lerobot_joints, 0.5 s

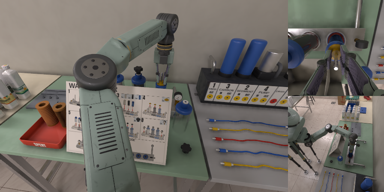R joints -26 116 90 65 66 100 -33, 820 -96 206, 0 0 -100, -14 -99 0, 19. Torso joints 601. Base. Camera 243 -1 544, 79 -1 -61, -1 -100 0
{"j1.pos": -25.9, "j2.pos": 115.5, "j3.pos": 90.4, "j4.pos": 64.9, "j5.pos": 66.5, "j6.pos": 100.3, "j7.pos": -32.7, "grip.pos": 16, "t1.pos": 600.8, "forward.pos": 0.0, "left.pos": 0.0, "turn_left.pos": 0.0}

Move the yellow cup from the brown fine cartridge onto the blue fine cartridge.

{"j1.pos": -26.1, "j2.pos": 115.5, "j3.pos": 90.4, "j4.pos": 65.1, "j5.pos": 66.5, "j6.pos": 100.3, "j7.pos": -32.8, "grip.pos": 26, "t1.pos": 600.8, "forward.pos": 0.0, "left.pos": 0.0, "turn_left.pos": 0.0}
